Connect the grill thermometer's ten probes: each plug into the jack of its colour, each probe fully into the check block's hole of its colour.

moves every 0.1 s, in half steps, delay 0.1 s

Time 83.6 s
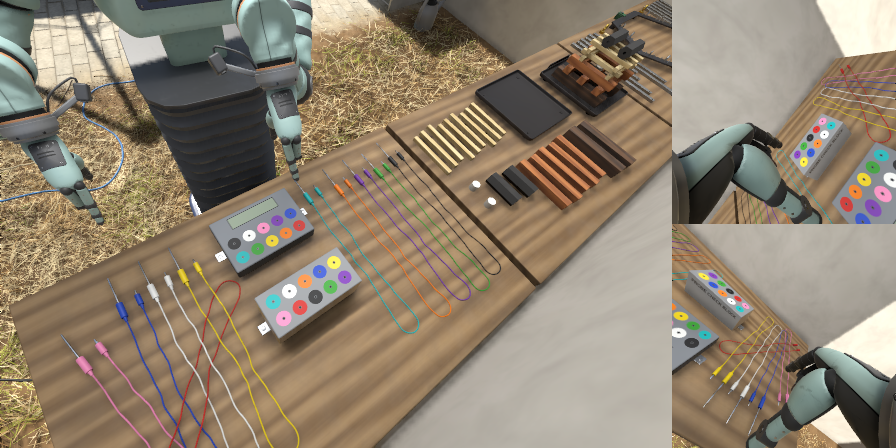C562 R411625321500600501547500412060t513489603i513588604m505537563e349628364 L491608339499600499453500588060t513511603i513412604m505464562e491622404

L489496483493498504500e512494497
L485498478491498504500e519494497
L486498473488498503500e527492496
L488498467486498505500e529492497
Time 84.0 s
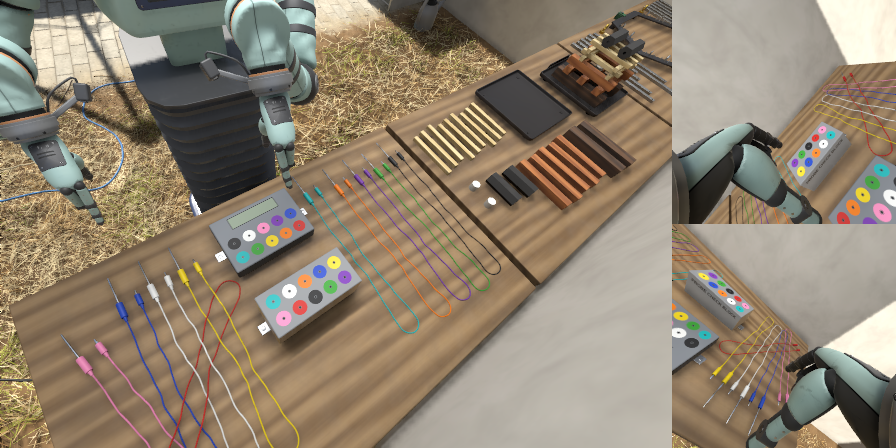C562 R411625321500600501547500412060t513489603i513588604m505537563e349628364 L488608334497600494451504587060t513511603i513412604m505463562e494621403

L487498463482500505500e532488498
L488498457479500505500
L491496451475502502500
L493492444471504500500
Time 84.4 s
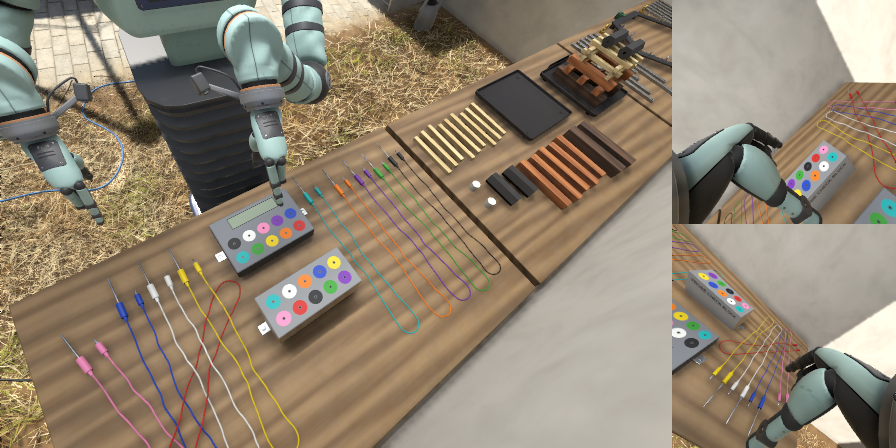C562 R412625321500600501547500412060t513489603i513588604m505537563e349628364 L485608324494598480450514586060t513511603i513412604m505463562e501619402

L497490442468506500500
L502488438466510496500
L506486438463512491500e550474502
L510484440459516489500e554470505
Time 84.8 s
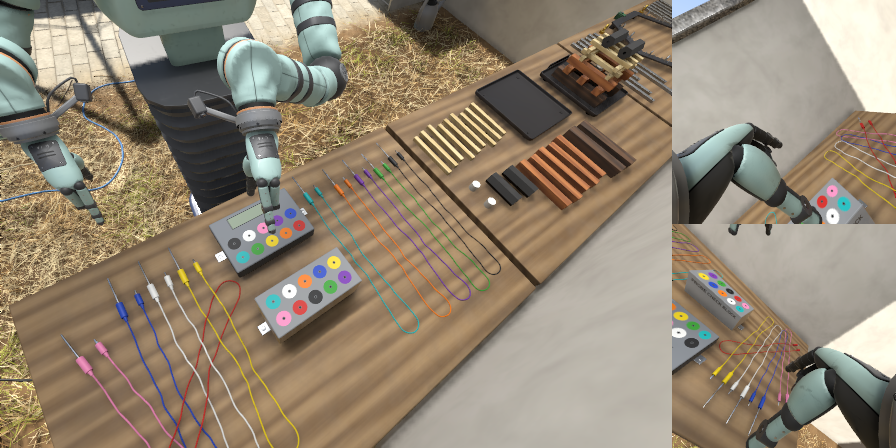C562 R411625321500600501547500412060t513489603i513588604m505537563e349628364 L485606309495591458456535582060t513511603i513412604m505463562e510614402

L513482445459524486500e552470506
L516482448460528481500e552466506
L517484457463534477500e553462507
L517488469465540473500e551460511
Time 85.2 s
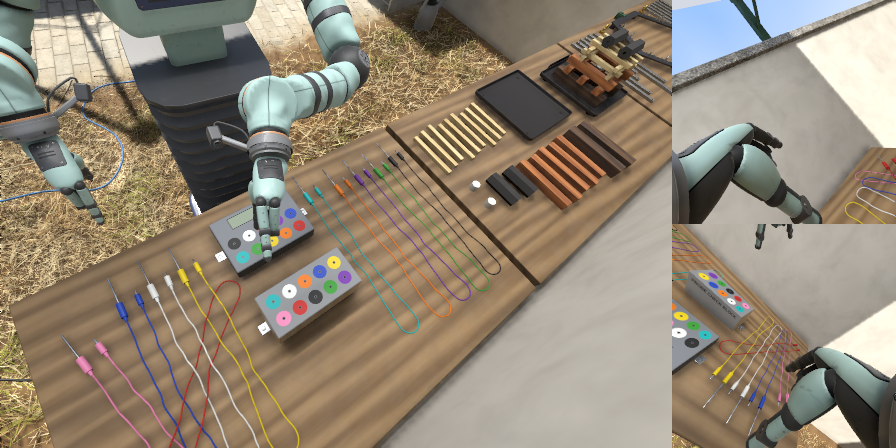C562 R412625321500600501547500412060t513489603i513588604m505537563e349628364 L487603296496575434477563574060t513511603i513413604m505463562e521607402

L521494481470544470500e551458514
L530502494475546466500e550458517
L544510509479546461500e551460521
L562516523485546457500
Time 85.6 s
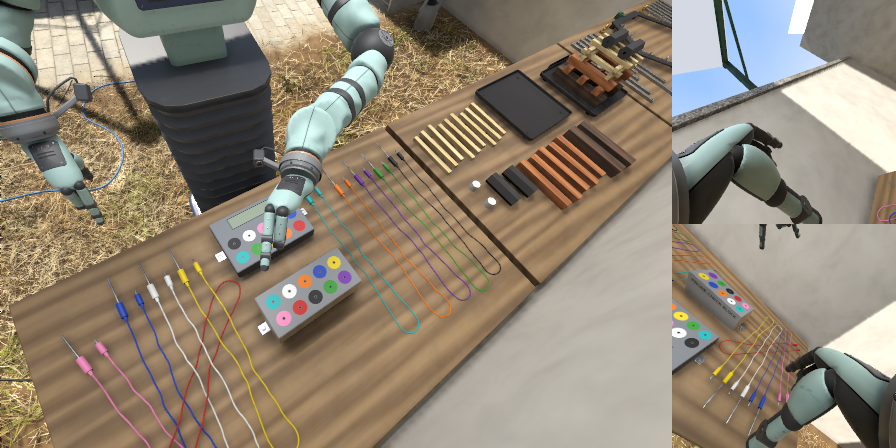C562 R411625321500600501547500412060t513489603i513588604m505537563e349628364 L492603291489561422517579559060t513511603i513413604m505463562e532598405

L575526539491548455500
L583538555500548454500e544464536
L589546570510548454500e540462534
L597552586520546458500e536462536
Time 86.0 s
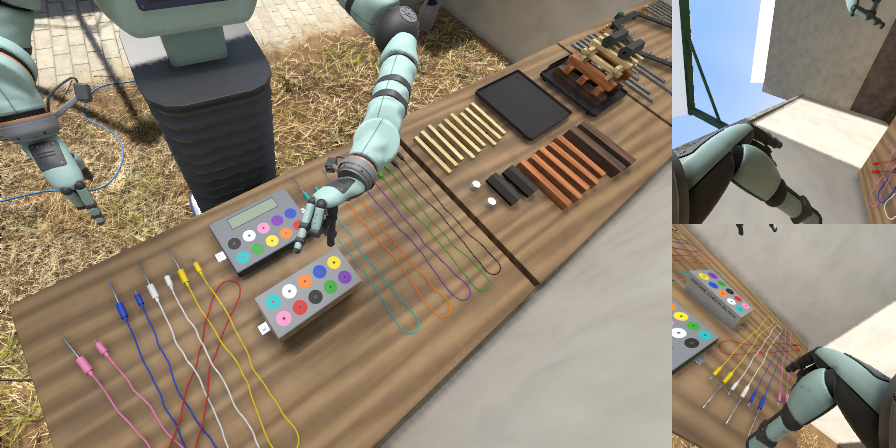C562 R412624321500600501547500412060t513489603i513588604m505537563e349628364 L509610300483563424561567542060t513511603i513413604m505463562e543590412

L606554600527542462500e534460535
L612548612534536468500e531462539
L615540623540532473500e526464535
L614530633544526480500e524464535
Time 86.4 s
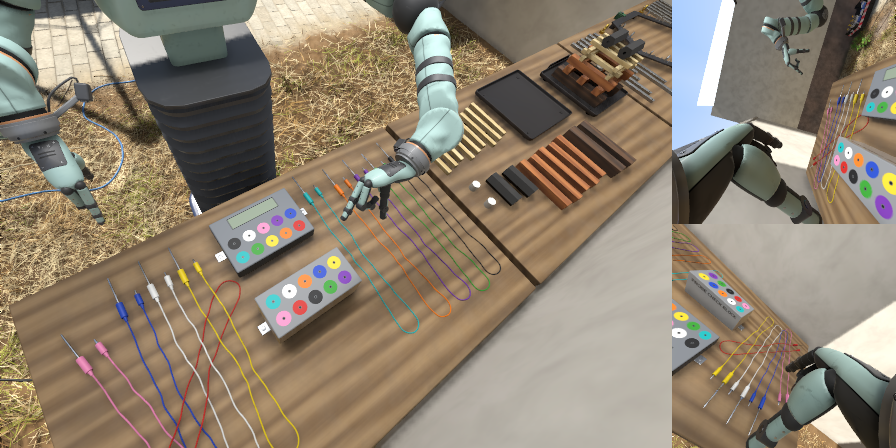C562 R412625321500600501547500412060t513489603i513588604m505537563e349628364 L533623323483582445587539530060t513511603i513413604m505463562e551582421

L609516639548520485500e522466533
L602502639549514491500e517468532
L591490634548508496500e513472530
L575482628549502501500e511474527
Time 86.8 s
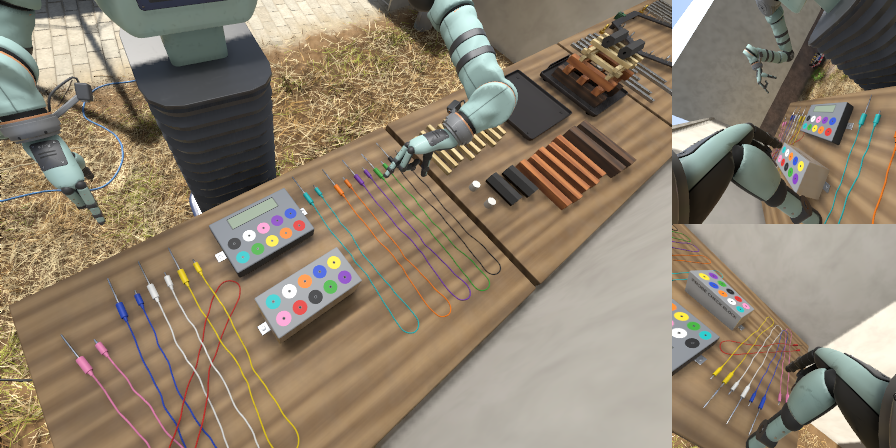C562 R412624321500600500547500412060t513489603i513588604m505537563e349629364 L557626354486597478594520528060t513511603i513413604m505463562e556575431

L556480619552496506500e506476520
L537476605554492509500e502476511
L523476591554488512500e501482504
L514474575550484510500e501486504
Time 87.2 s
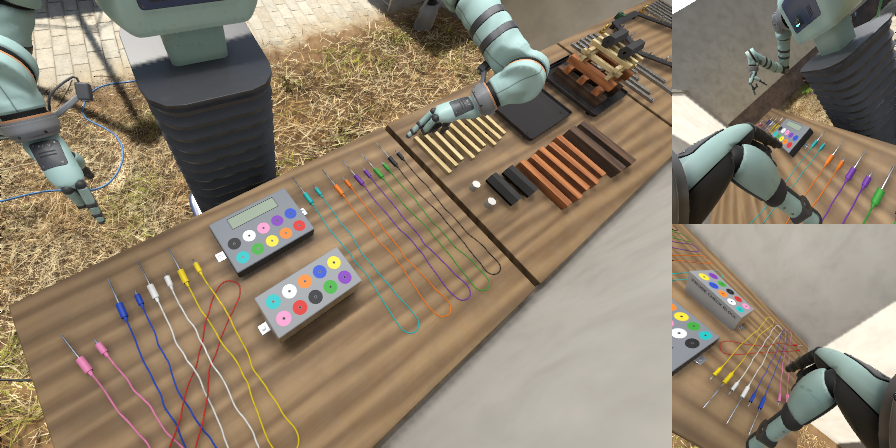C562 R412624321500600500547500412060t513489603i513588604m505537563e349628364 L568622380481597515592512538060t513511603i513413604m505463562e558569437

L509472564544484509500
L506472552537484509500
L505476540529486507500
L503480529523490506500
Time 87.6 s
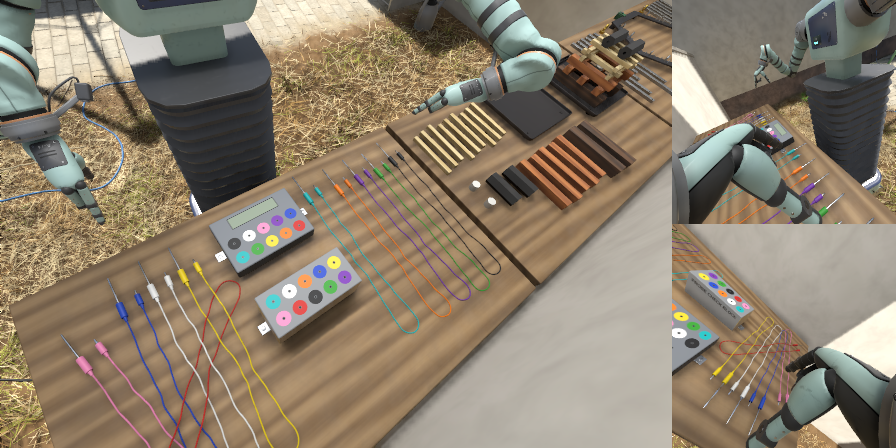C562 R412624321500600501547500412060t513489603i513588604m505537563e349628364 L571617393471587541585504552060t513511603i513413604m505463562e559566439

L500486522517492503500
L499490513510496500500
hold
hold
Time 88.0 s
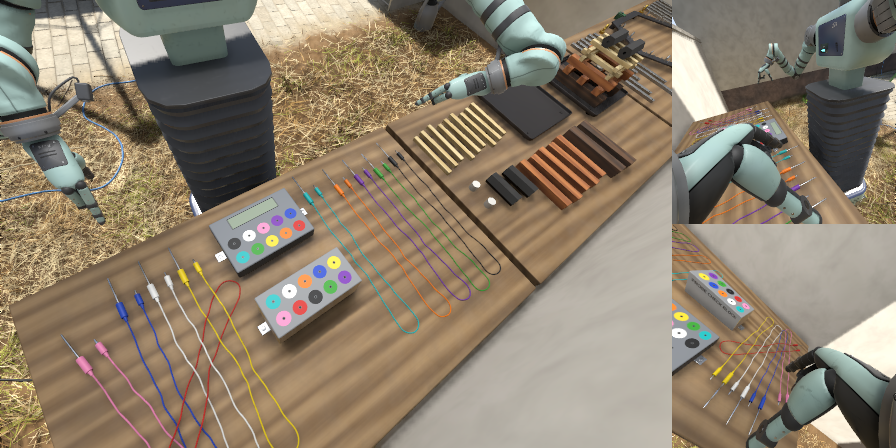C562 R412624321500600501547500412060t513489603i513588604m505537563e349628364 L572614398467581548582500557060t513511603i513413604m505463562e559564439

hold
hold
L497496502
L495494503
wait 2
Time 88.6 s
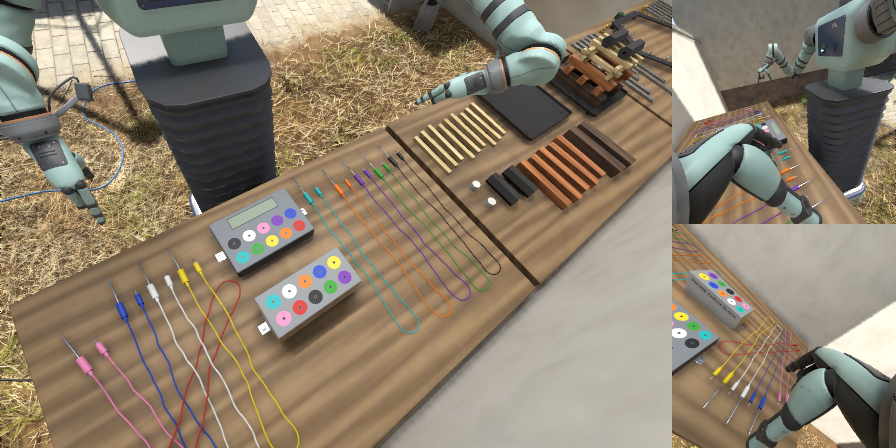C562 R412624321500600501547500412060t513489603i513588604m505537563e349628364 L571614398467581549583500556060t513511603i513413604m505463562e559564439

L496496501
R500496500
R509492496498500497500
R525484490495502489500e512498485
R543474485492502484500e516492477
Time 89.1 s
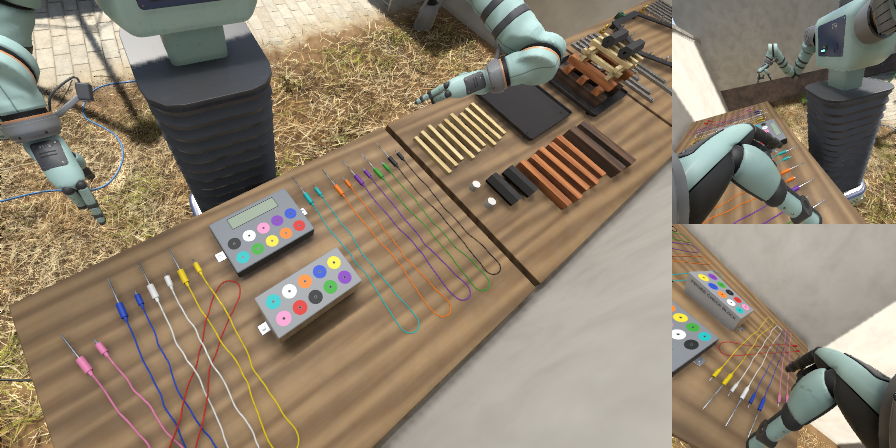C562 R413624320501600500547499412060t513489603i513588604m505537563e350628364 L571614398467581549583500556060t513511603i513413604m505463562e559564440

R560462478487502477500e525488469
R576446473483502471500e533484463
R594430470476500465500e540482456
R609412472469496458500e547474451
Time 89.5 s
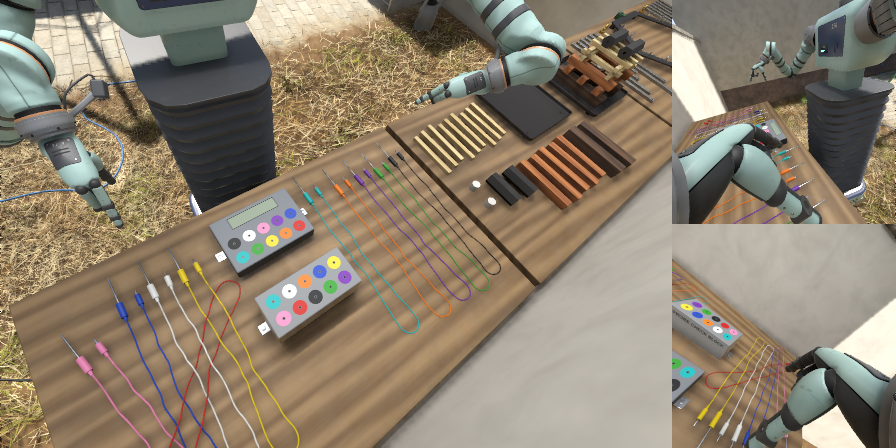C562 R427616315517598491544484412060t513489603i513588604m505537563e356626357 L571614398467581549583500556060t513511603i513413604m505463562e559564440

R618392478463492453500e550468449
R626370490458486449500e556458447
R632350509450478447500e562448446
R634334537440468447500e563440447
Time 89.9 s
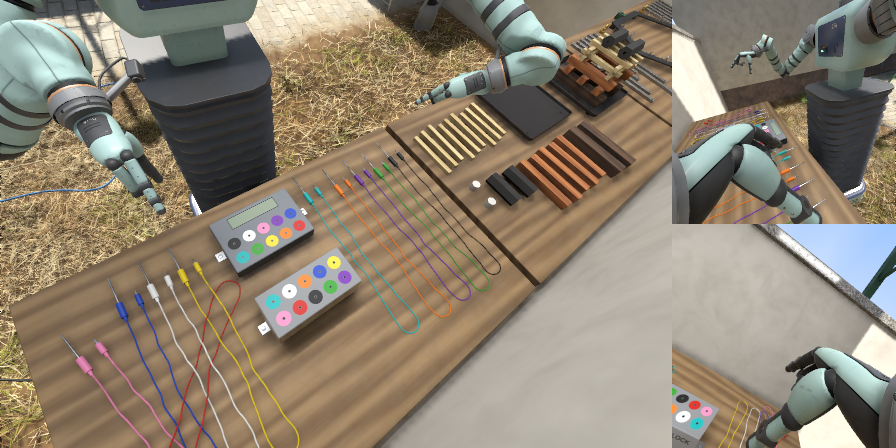C562 R454593309548582469537448423060t513489603i513588604m505537563e367618345 L571614398467581549583500556060t513511603i513413604m505463562e559564440

R629326569432458447500e564430449
R621328607424450452500e565420453
R609346646416442462500e567410460
R595376682410434471500e565402468
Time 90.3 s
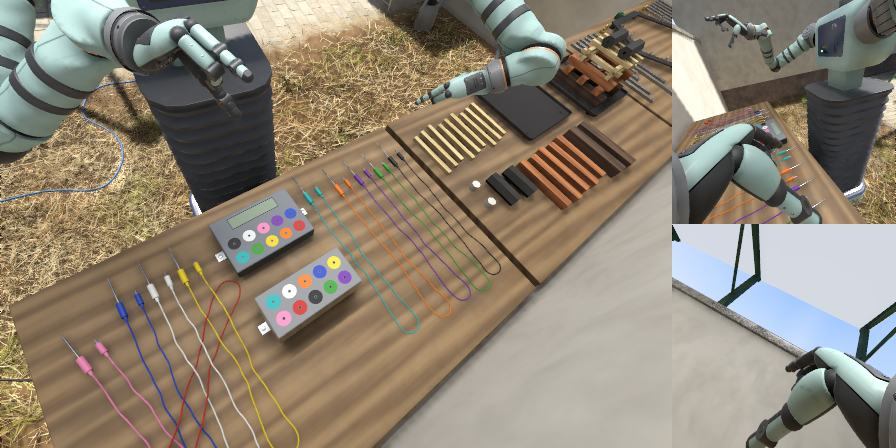C562 R485555322583538458526408470060t513489603i513588604m505537563e382602333 L571614398467581549583500556060t513511603i513413604m505463562e559564440

R576422705404430483500e561398476
R557474708398430499500e555394485
R539530693394434514500e553392496
R525576662391440528500e549390505
